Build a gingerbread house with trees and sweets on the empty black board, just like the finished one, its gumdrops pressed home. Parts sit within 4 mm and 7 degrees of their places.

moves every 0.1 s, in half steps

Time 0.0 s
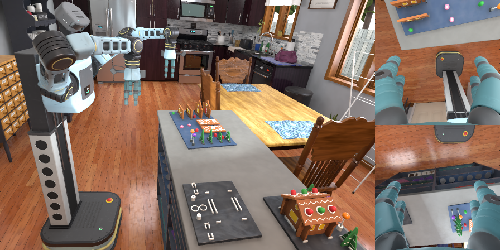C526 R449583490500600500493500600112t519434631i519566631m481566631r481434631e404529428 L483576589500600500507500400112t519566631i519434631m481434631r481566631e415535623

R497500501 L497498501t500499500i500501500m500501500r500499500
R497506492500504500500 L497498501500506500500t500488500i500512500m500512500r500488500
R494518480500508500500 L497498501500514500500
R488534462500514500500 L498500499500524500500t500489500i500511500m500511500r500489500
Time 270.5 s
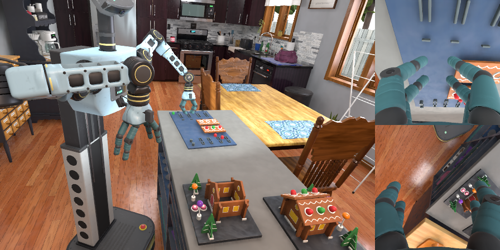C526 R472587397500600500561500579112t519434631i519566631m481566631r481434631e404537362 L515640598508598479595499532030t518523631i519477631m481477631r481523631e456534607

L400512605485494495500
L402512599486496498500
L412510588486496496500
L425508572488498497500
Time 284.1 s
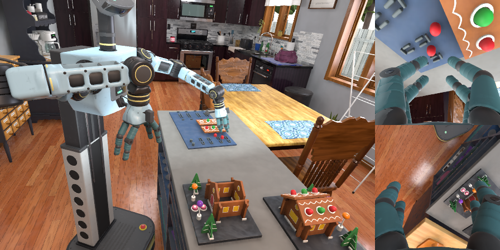C526 R472587397500600500561500579112t519434631i519566631m481566631r481434631e404537362 L569642547533594492524500597030t518523631i519477631m481477631r481523631e489570594

L514506473501478498500e524512475
L508502482500486500500
L502500490500492500500
hold
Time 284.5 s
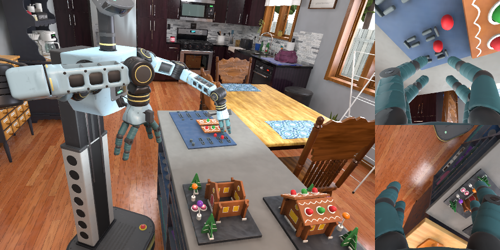C526 R472587397500600500561500579112t519434631i519566631m481566631r481434631e404537362 L571643544533594495516500599030t518523631i519477631m481477631r481523631e492572590

hold
hold
hold
L497518501
L497536503498500499500
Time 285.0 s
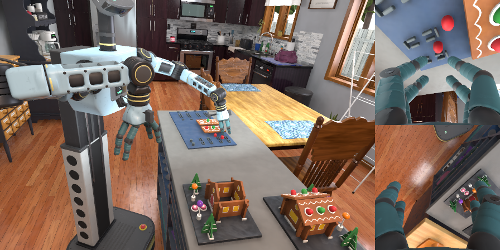C526 R472587397500600500561500579112t519434631i519566631m481566631r481434631e404537362 L571644544533594495516499599030t518523631i519477631m481477631r481523631e492572590

L497546503
L497540501
L497526501
hold
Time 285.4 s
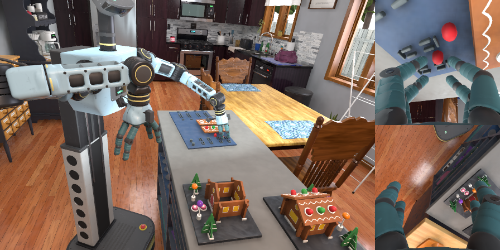C526 R472587397500600500561500579112t519434631i519566631m481566631r481434631e404537362 L571651544533594494516500599030t518523631i519477631m481477631r481523631e492575589

hold
Lt500495500i500504500m500504500r500495500
hold
Lt500495500i500504501r500495500
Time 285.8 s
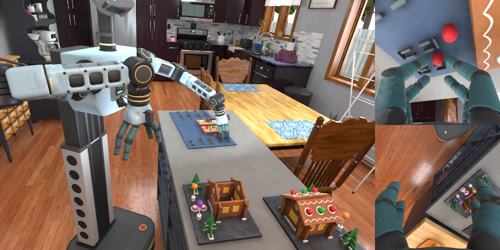C526 R472587397500600500561500579112t519434631i519566631m481566631r481434631e404537362 L571651544534594494516500599023t518519631i519480631m481480631r481519631e492575589

Lt500495500i500504501m500504501r500495500
Lt500495500i500505500m500504500r500495500
Lt500495500i500506500m500504500r500495500
Lt500495500i500506500m500505500r500495500
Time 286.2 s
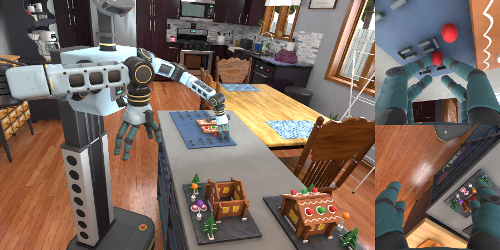C526 R472587397500600500561500579112t519434631i519566631m481566631r481434631e404537362 L571651544534594494516500599015t518515632i519484632m481484631r481514631e492575589

Lt500500499i500501500m500505500r500495500
Lt500500499m500505500r500495500
Lm500505500r500495500
Li500501499m500505500r500495500
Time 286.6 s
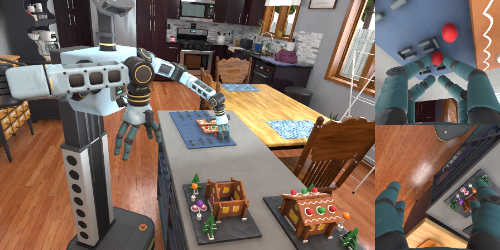C526 R472587397500600500561500579112t519434631i519566631m481566631r481434631e404537362 L571651544534594494516500599016t518515631i519483632m481490631r481508631e492575589

Lm500505500r500495500
Lm500505500
Lt500498500i500505499m500502499r500497499
Lt500494498i500511496m500508496r500491495
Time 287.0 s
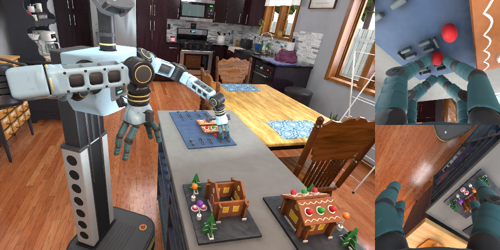C526 R472587397500600500561500579112t519434631i519566631m481566631r481434631e404537362 L571651544534594494516500599015t518515631i519484631m481492631r481506632e492575589

Lt500490496i500517493m500514492r500485491
Lt500489495i500517493m500515492r500484491
hold
Li500517493
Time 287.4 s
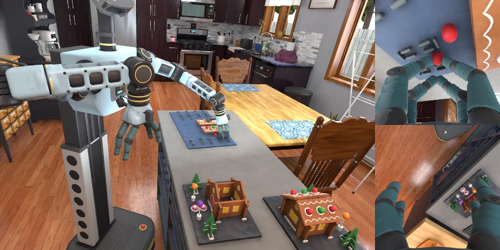C526 R472587397500600500561500579112t519434631i519566631m481566631r481434631e404537362 L571651544534594494516500599012t518513630i519485631m481493630r481504630e492575589

hold
hold
L497482501
L497462501
L496434509500506500500
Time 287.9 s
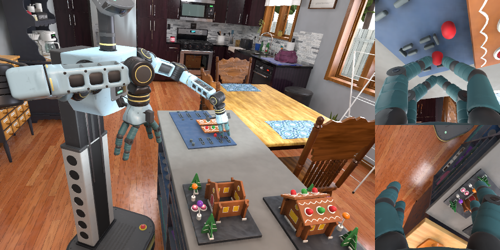C526 R472587397500600500561500579112t519434631i519566631m481566631r481434631e404537362 L571648544534594494516500599012t518513630i519485631m481493630r481504630e492574590

L494418519500514500500
L490432537500526500500
L488458554500538500500
L487480564500546500500
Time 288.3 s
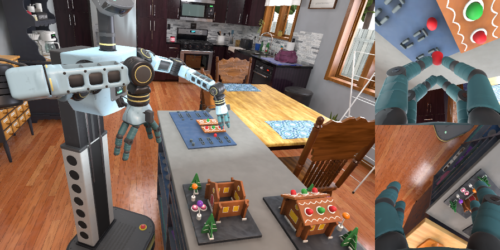C526 R472587397500600500561500579112t519434631i519566631m481566631r481434631e404537362 L569638550533594489531500595012t518513630i519485631m481493630r481504630e489568595

L487492571500550500500
L486494572500550500500
L486494572500550500500
L486494572500550500500
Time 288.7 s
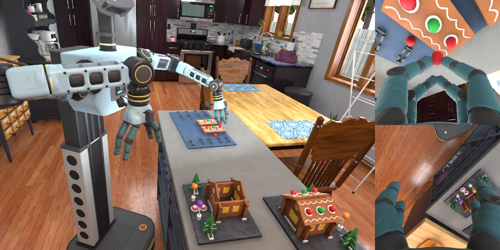C526 R472587397500600500561500579112t519434631i519566631m481566631r481434631e404537362 L567637562528594481556500583012t518513630i519485631m481493630r481504630e484564599

L485494570500552500500
L485494570500552500500
L487494571500552500500
L487494571500550500500
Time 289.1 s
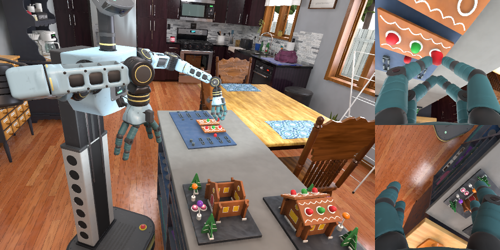C526 R472587397500600500561500579112t519434631i519566631m481566631r481434631e404537362 L565636573521594473578500563012t518513630i519485631m481493630r481504630e481562601

L487494571500550500500
L485494570500550500500
L486496568500550500500
L487512560501544498500
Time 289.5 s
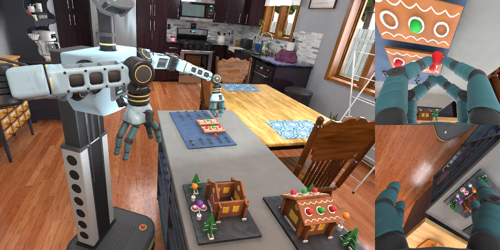C526 R472587397500600500561500579112t519434631i519566631m481566631r481434631e404537362 L563636585513594468592501539012t518513630i519485631m481493630r481504630e482562600

L488530547501536498500
L492540529
L494536515502512501500
L496524505
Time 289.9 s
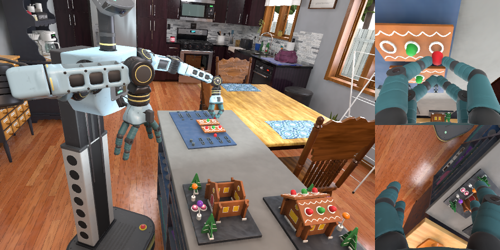C526 R472587397500600500561500579112t519434631i519566631m481566631r481434631e404537362 L562642590509594466596501527012t518513630i519485631m481493630r481504630e484566598

hold
hold
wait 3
L498500499
L496502498499502502500
